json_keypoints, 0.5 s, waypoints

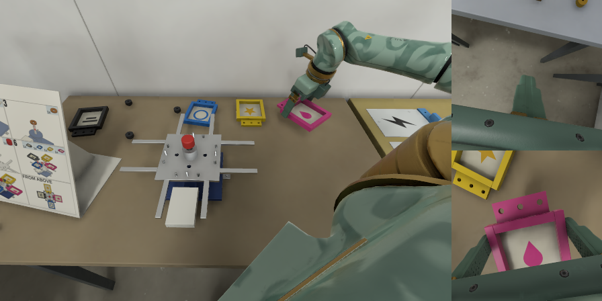R 380 -580 95, 23 -3 -97, -8 -100 2, 103. L 358 518 171, 30 30 -90, 71 -71 0, 0. Base. Head -43 49. Camera 147 -53 492, 48 -45 -76, -68 -73 0
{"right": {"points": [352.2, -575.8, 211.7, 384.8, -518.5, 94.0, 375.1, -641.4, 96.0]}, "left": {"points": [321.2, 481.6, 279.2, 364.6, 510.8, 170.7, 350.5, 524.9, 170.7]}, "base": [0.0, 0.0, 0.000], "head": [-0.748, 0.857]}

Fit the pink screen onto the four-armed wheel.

{"right": {"points": [357.2, -409.0, 248.2, 355.0, -346.4, 130.8, 407.6, -448.5, 131.6]}, "left": {"points": [321.4, 482.0, 278.8, 365.0, 510.9, 170.3, 350.6, 525.3, 170.2]}, "base": [-0.1, 0.1, 0.000], "head": [-0.747, 0.857]}
